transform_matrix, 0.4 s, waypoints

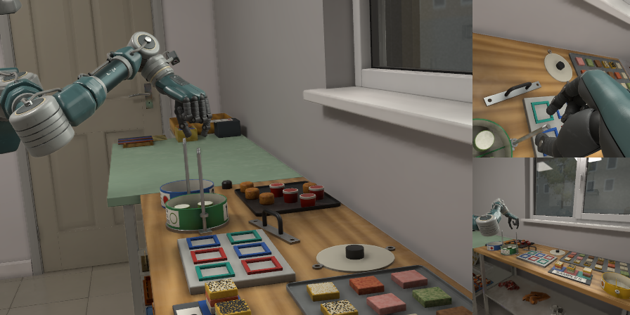R 259 -555 1080, 6 -4 -100, 22 -97 5, 15, tips 15 26 124, 15 68 126, 7 43 74, -10 41 66, -22 39 60. Base. Camera -721 -1538 1272, 74 65 -18, 65 -76 -7
matrix: 0.974 0.219 0.063 0.259 0.221 -0.974 -0.040 -0.555 0.052 0.053 -0.997 1.080; gripper: 0.015; thumb: 0.015 0.026 0.124; index: 0.015 0.068 0.126; middle: 0.007 0.043 0.074; ring: -0.010 0.041 0.066; little: -0.022 0.039 0.060
base: 0.000 0.000 0.000

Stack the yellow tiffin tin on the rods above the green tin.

matrix: 0.980 0.199 -0.010 0.177 0.199 -0.979 -0.040 -0.620 -0.018 0.037 -0.999 1.070; gripper: 0.009; thumb: 0.015 0.028 0.124; index: 0.015 0.065 0.125; ring: -0.010 0.041 0.065; little: -0.021 0.039 0.059
